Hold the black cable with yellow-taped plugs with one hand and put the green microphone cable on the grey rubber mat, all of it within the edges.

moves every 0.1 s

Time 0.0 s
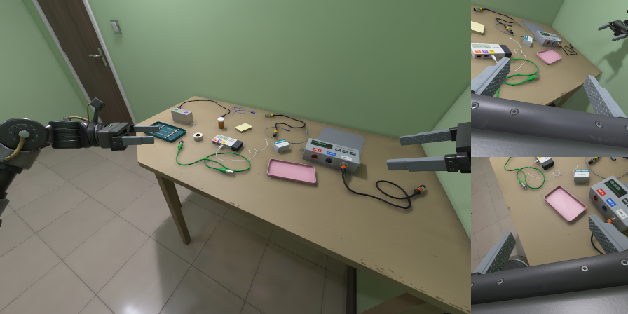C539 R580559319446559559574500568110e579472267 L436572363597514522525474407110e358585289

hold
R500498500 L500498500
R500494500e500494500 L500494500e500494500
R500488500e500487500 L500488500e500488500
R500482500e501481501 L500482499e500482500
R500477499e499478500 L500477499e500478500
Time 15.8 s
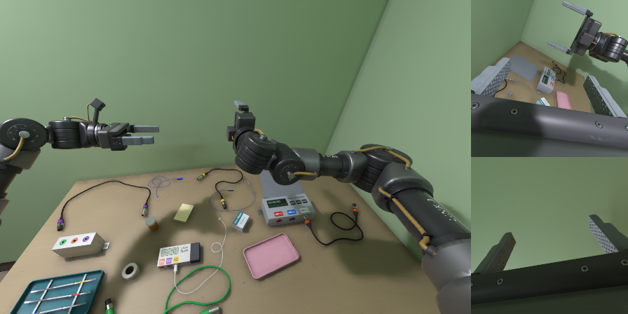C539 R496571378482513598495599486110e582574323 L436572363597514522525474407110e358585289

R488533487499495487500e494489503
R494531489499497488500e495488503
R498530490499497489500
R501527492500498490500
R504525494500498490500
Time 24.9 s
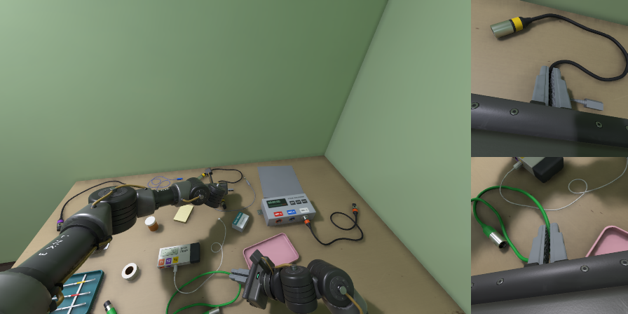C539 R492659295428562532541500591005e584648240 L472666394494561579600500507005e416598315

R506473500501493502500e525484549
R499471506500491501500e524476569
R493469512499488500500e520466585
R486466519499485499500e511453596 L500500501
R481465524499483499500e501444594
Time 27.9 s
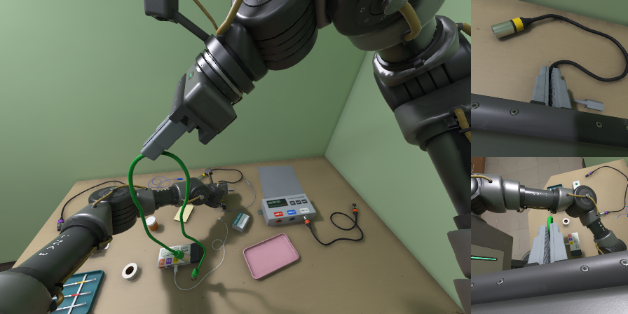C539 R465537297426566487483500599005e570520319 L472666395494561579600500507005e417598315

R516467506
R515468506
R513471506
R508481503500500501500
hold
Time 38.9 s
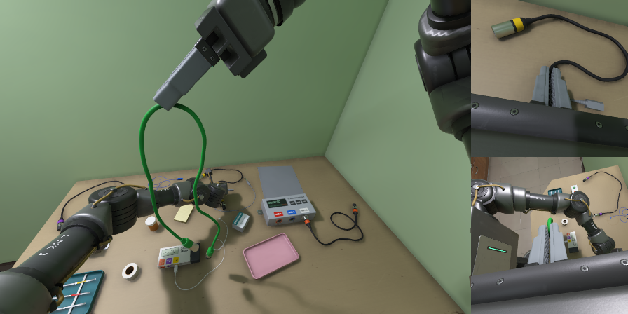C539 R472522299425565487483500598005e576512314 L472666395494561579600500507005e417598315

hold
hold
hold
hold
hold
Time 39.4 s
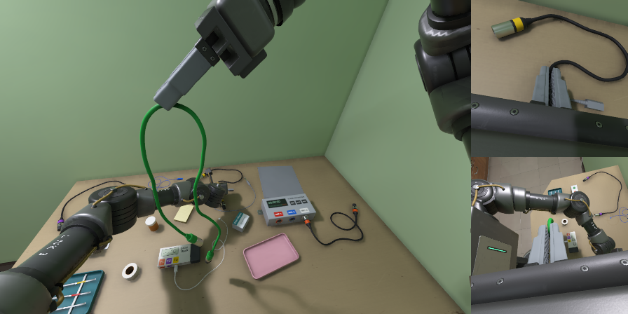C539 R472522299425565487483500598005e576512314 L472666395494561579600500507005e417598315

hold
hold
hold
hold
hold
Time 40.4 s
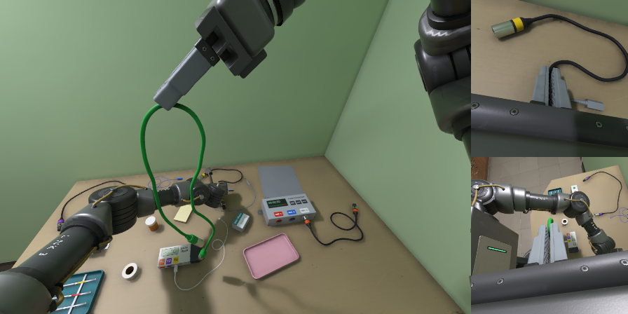C539 R472522299425565487483500598005e576512314 L472666395494561579600500507005e417598315

hold
hold
hold
hold
hold
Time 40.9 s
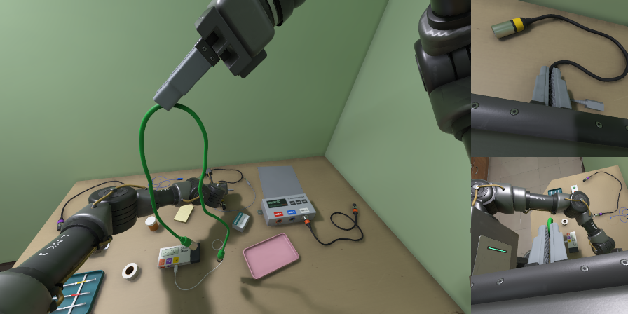C539 R472522299425565487483500598005e576512314 L472666395494561579600500507005e417598315

hold
hold
hold
hold
hold
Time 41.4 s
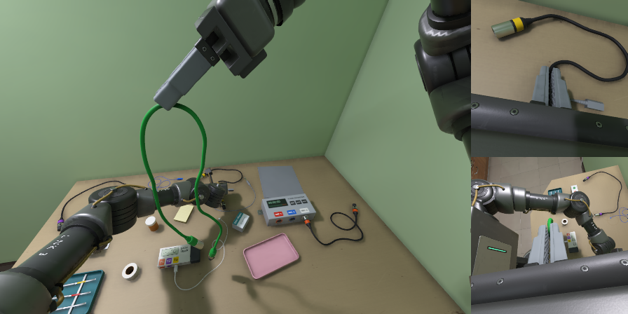C539 R472522299425565487483500598005e576512314 L472666395494561579600500507005e417598315

hold
hold
hold
hold
hold
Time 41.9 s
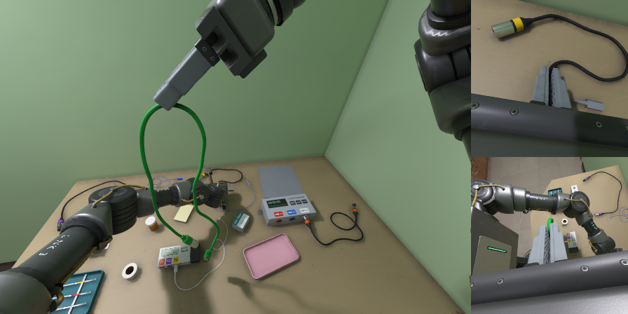C539 R472522299425565487483500598005e576512314 L472666395494561579600500507005e417598315

hold
hold
hold
hold
hold
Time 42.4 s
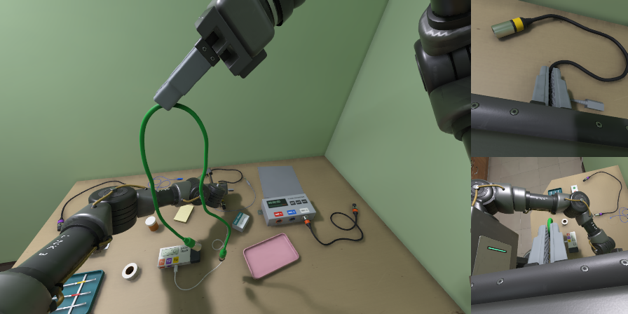C539 R472522299425565487483500598005e576512314 L472666395494561579600500507005e417598315

hold
hold
hold
hold
hold
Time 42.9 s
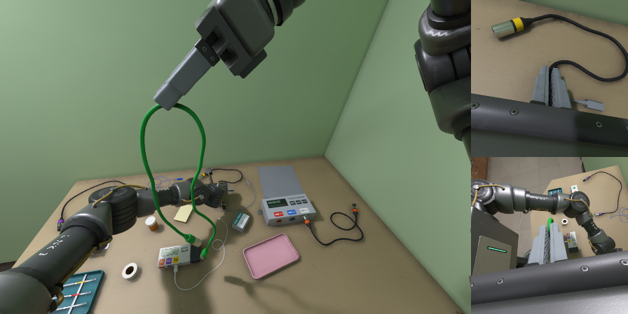C539 R472522299425565487483500598005e576512314 L472666395494561579600500507005e417598315

hold
hold
hold
hold
hold
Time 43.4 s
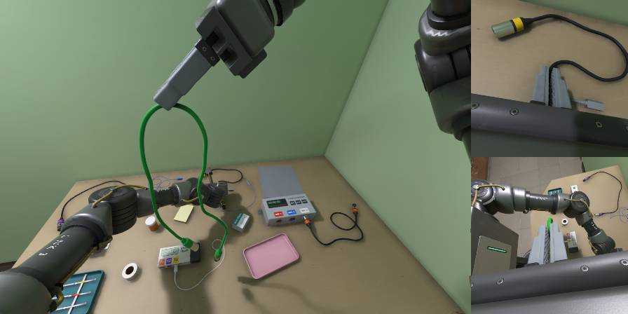C539 R472522299425565487483500598005e576512314 L472666395494561579600500507005e417598315

hold
hold
hold
hold
hold
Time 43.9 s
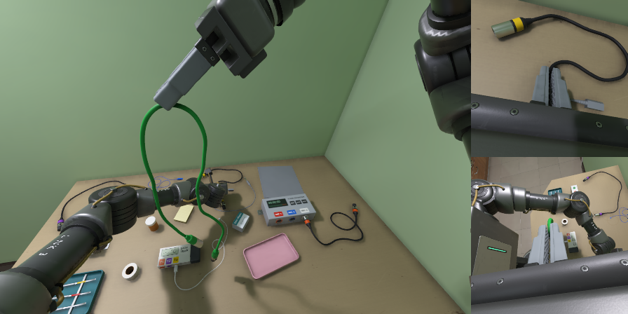C539 R472522299425565487483500598005e576512314 L472666395494561579600500507005e417598315

hold
hold
hold
hold
hold
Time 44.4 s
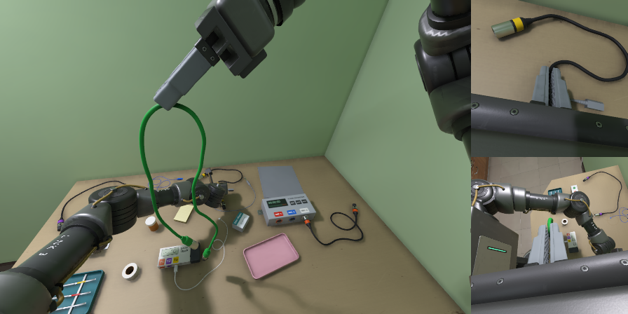C539 R472522299425565487483500598005e576512314 L472666395494561579600500507005e417598315

hold
hold
hold
hold
hold
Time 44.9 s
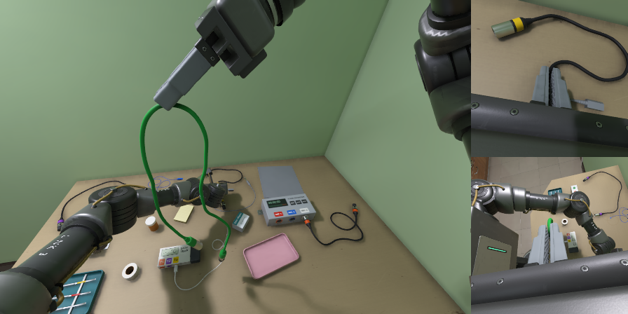C539 R472522299425565487483500598005e576512314 L472666395494561579600500507005e417598315

hold
hold
hold
hold
hold
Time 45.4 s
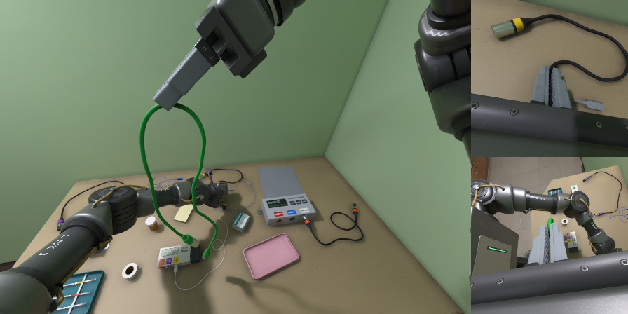C539 R472522299425565487483500598005e576512314 L472666395494561579600500507005e417598315

hold
hold
hold
hold
hold
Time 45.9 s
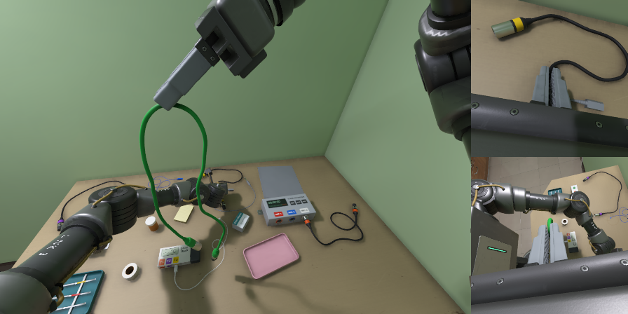C539 R472522299425565487483500598005e576512314 L472666395494561579600500507005e417598315

hold
hold
hold
hold
hold
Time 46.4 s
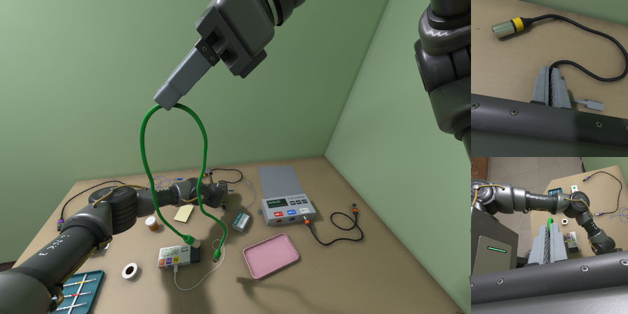C539 R472522299425565487483500598005e576512314 L472666395494561579600500507005e417598315

hold
hold
hold
hold
hold
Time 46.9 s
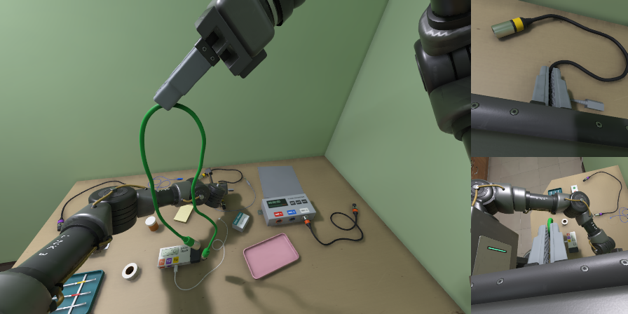C539 R472522299425565487483500598005e576512314 L472666395494561579600500507005e417598315

hold
hold
hold
hold
hold
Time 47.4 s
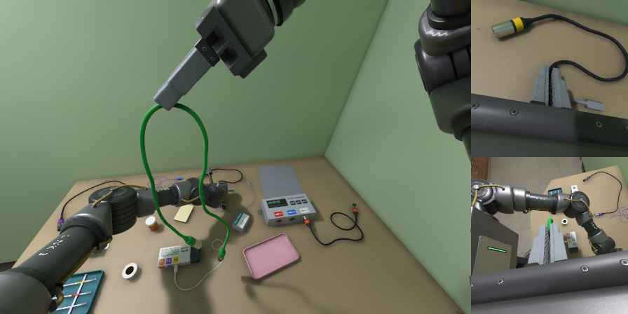C539 R472522299425565487483500598005e576512314 L472666395494561579600500507005e417598315

hold
hold
hold
hold
hold
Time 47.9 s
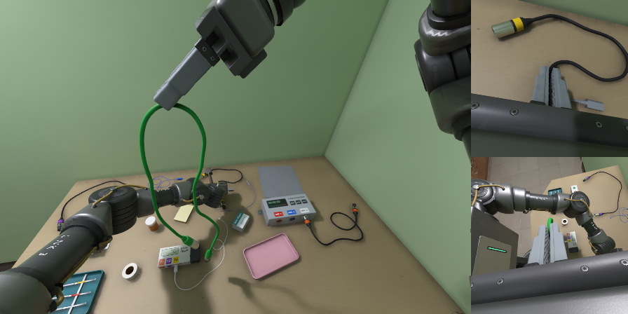C539 R472522299425565487483500598005e576512314 L472666395494561579600500507005e417598315

hold
hold
hold
hold
hold
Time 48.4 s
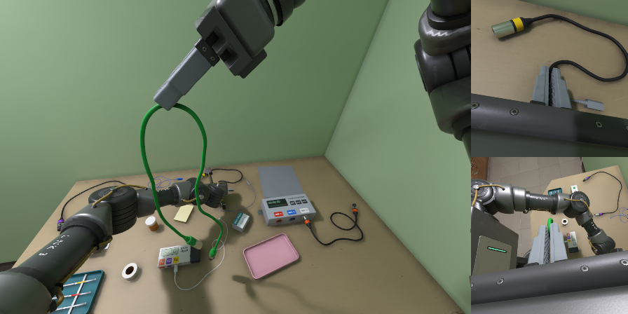C539 R472522299425565487483500598005e576512314 L472666395494561579600500507005e417598315

hold
hold
hold
hold
hold
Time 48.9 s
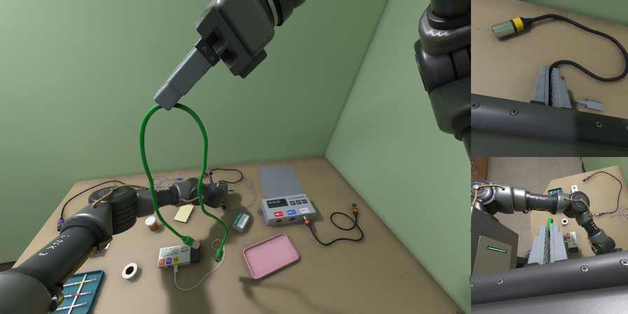C539 R472522299425565487483500598005e576512314 L472666395494561579600500507005e417598315

hold
hold
hold
hold
hold
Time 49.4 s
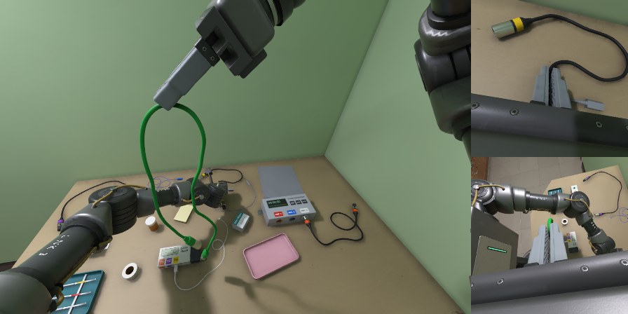C539 R472522299425565487483500598005e576512314 L472666395494561579600500507005e417598315

hold
hold
hold
hold
hold
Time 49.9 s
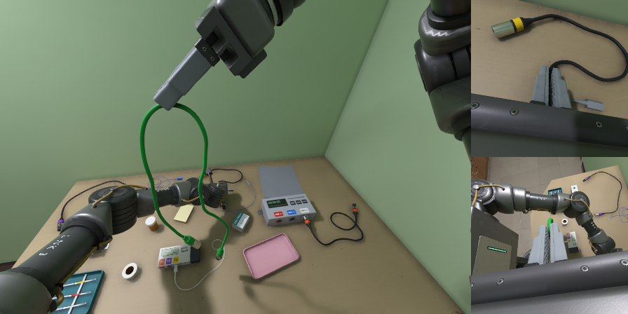C539 R472522299425565487483500598005e576512314 L472666395494561579600500507005e417598315

hold
hold
hold
hold
hold
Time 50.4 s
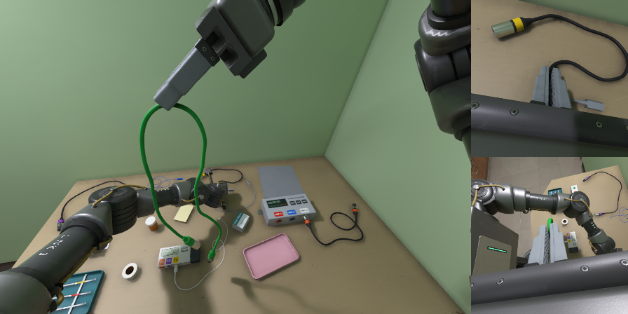C539 R472522299425565487483500598005e576512314 L472666395494561579600500507005e417598315

hold
hold
hold
hold
hold
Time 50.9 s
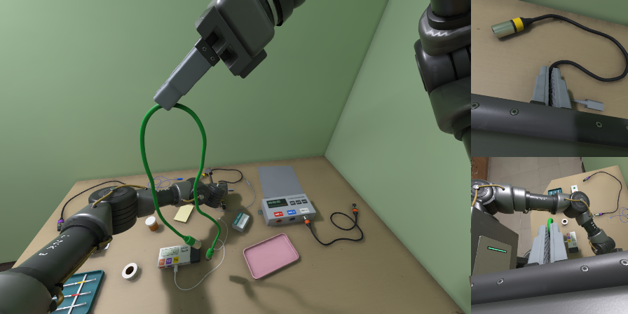C539 R472522299425565487483500598005e576512314 L472666395494561579600500507005e417598315

hold
hold
hold
hold
hold
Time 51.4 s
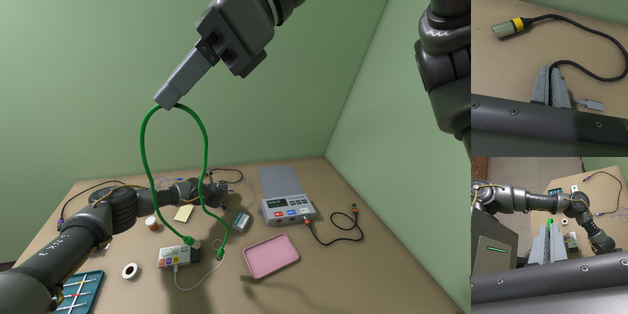C539 R472522299425565487483500598005e576512314 L472666395494561579600500507005e417598315

hold
hold
hold
hold
hold
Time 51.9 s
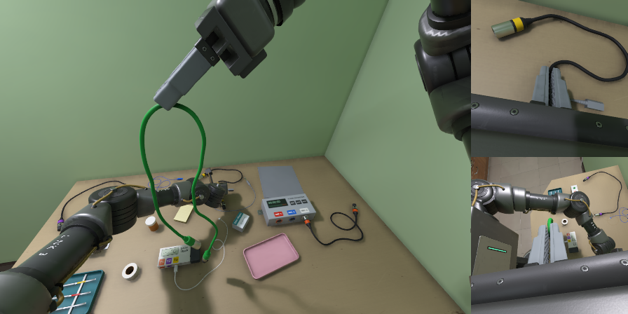C539 R472522299425565487483500598005e576512314 L472666395494561579600500507005e417598315

hold
hold
hold
hold
hold
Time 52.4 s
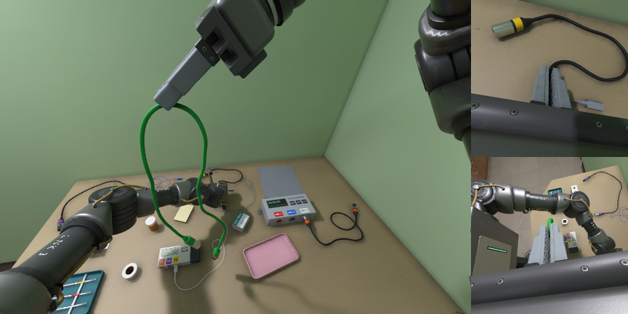C539 R472522299425565487483500598005e576512314 L472666395494561579600500507005e417598315

hold
hold
hold
hold
hold
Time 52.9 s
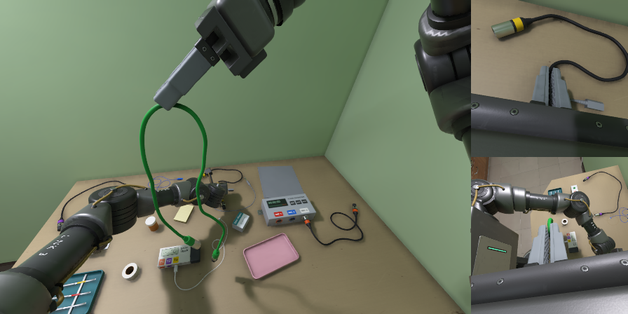C539 R472522299425565487483500598005e576512314 L472666395494561579600500507005e417598315

hold
hold
hold
hold
hold
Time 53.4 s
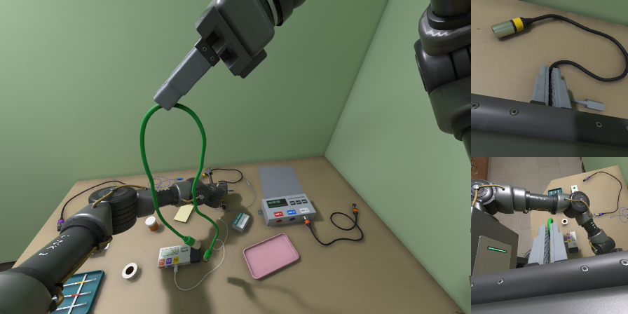C539 R472522299425565487483500598005e576512314 L472666395494561579600500507005e417598315

hold
hold
hold
hold
hold
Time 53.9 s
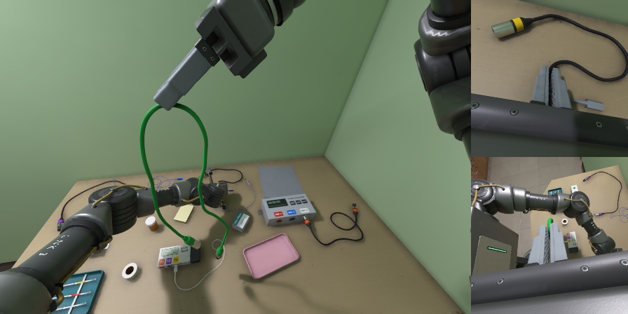C539 R472522299425565487483500598005e576512314 L472666395494561579600500507005e417598315

hold
hold
hold
hold
hold
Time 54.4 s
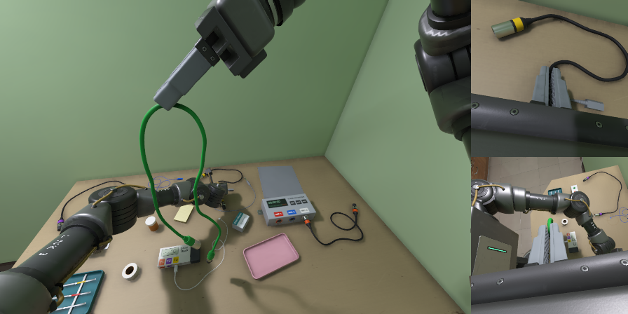C539 R472522299425565487483500598005e576512314 L472666395494561579600500507005e417598315

hold
hold
hold
hold
hold
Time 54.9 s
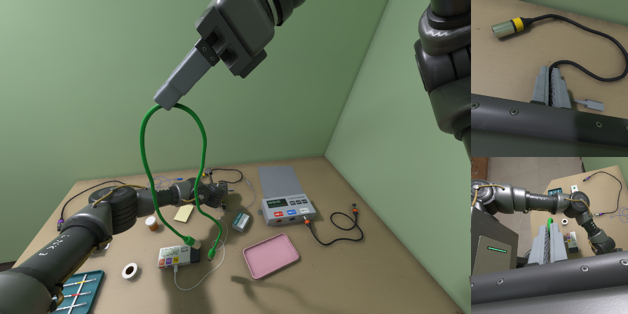C539 R472522299425565487483500598005e576512314 L472666395494561579600500507005e417598315

hold
hold
hold
hold
hold
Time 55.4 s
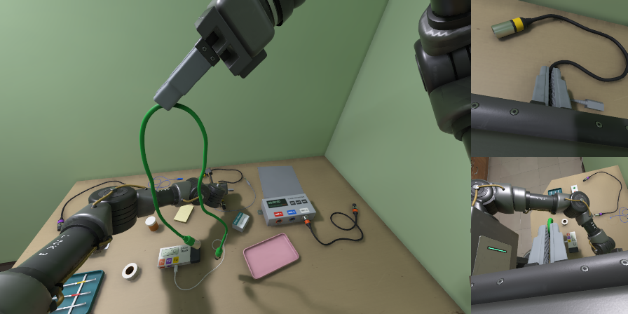C539 R472522299425565487483500598005e576512314 L472666395494561579600500507005e417598315

hold
hold
hold
hold
hold
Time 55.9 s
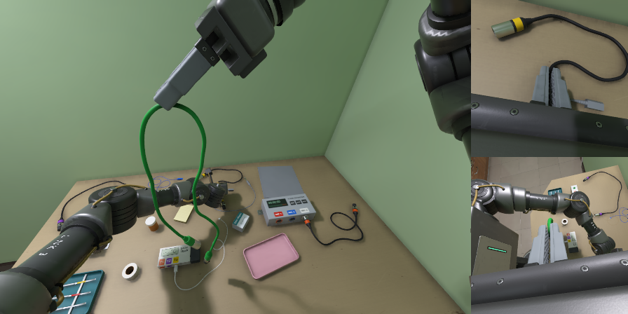C539 R472522299425565487483500598005e576512314 L472666395494561579600500507005e417598315

hold
hold
hold
hold
hold
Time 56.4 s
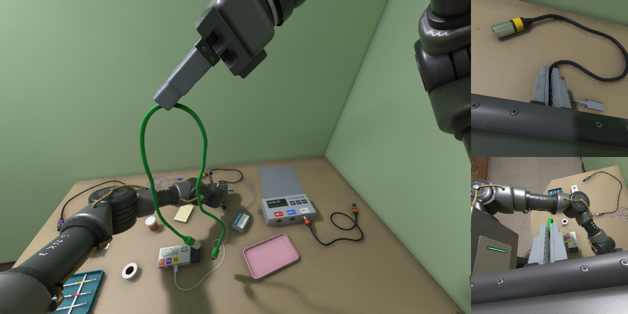C539 R472522299425565487483500598005e576512314 L472666395494561579600500507005e417598315

hold
hold
hold
hold
hold
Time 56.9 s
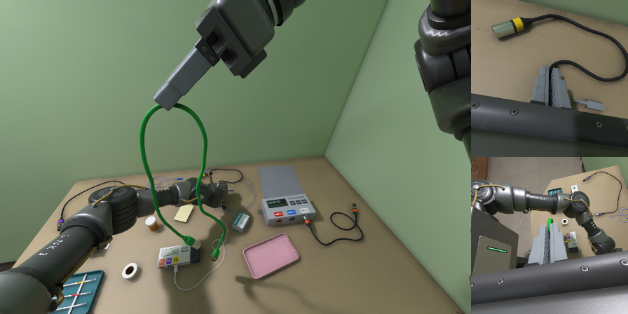C539 R472522299425565487483500598005e576512314 L472666395494561579600500507005e417598315

hold
hold
hold
hold
hold
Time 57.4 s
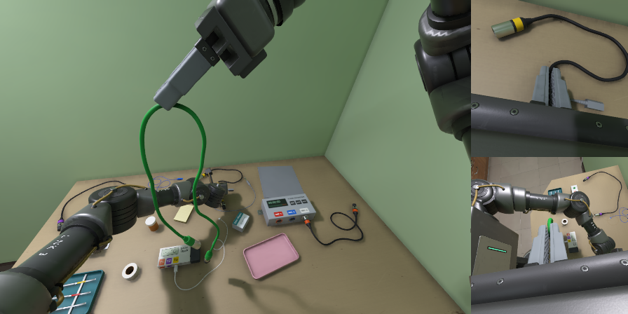C539 R472522299425565487483500598005e576512314 L472666395494561579600500507005e417598315

hold
hold
hold
hold
hold
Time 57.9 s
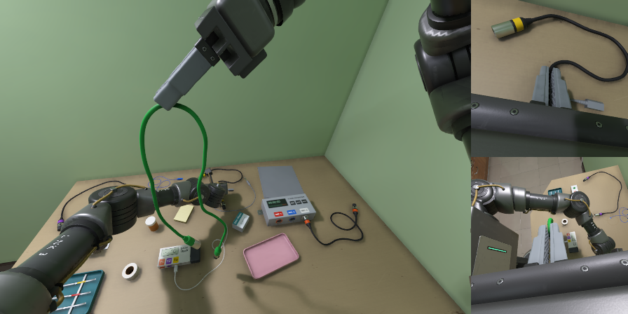C539 R472522299425565487483500598005e576512314 L472666395494561579600500507005e417598315

hold
hold
hold
hold
hold
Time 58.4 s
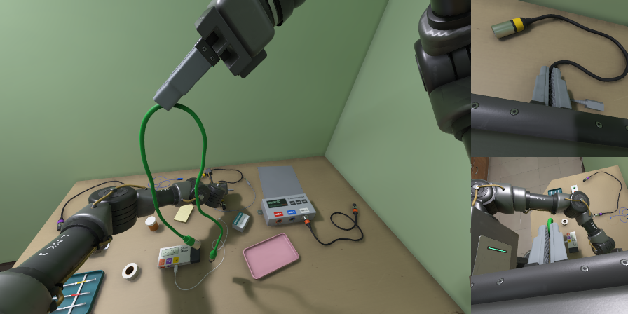C539 R472522299425565487483500598005e576512314 L472666395494561579600500507005e417598315

hold
hold
hold
hold
hold
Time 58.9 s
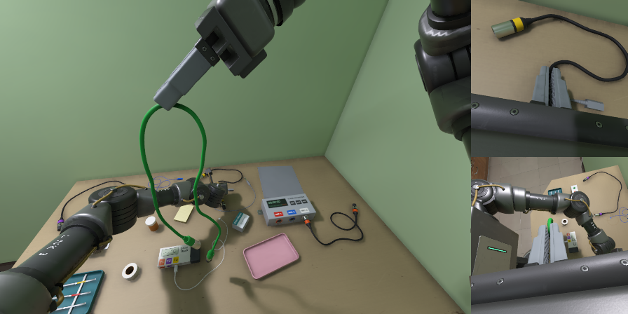C539 R472522299425565487483500598005e576512314 L472666395494561579600500507005e417598315

hold
hold
hold
hold
hold
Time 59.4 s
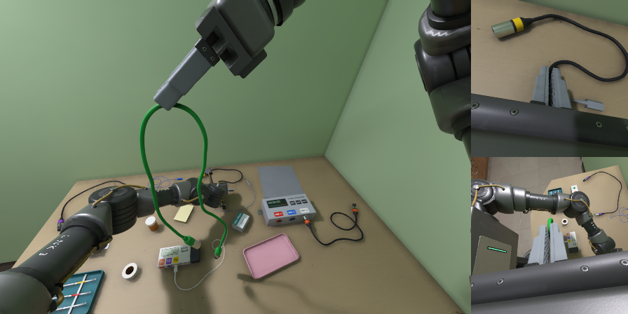C539 R472522299425565487483500598005e576512314 L472666395494561579600500507005e417598315

hold
hold
hold
hold
hold
